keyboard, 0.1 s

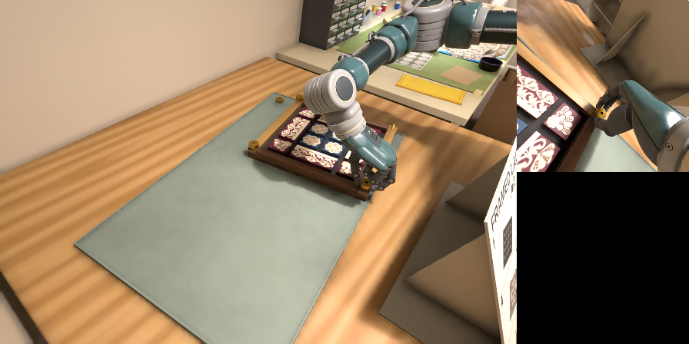R 247 466 506, 4 100 -2, 94 -4 -34, 16, tips 15 30 124, 24 60 125, 6 61 125, -10 43 56, -22 42 51. Base. Camera 522, 2 66 75, 100 -3 0

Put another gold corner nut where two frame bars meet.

> w1 e12 x15
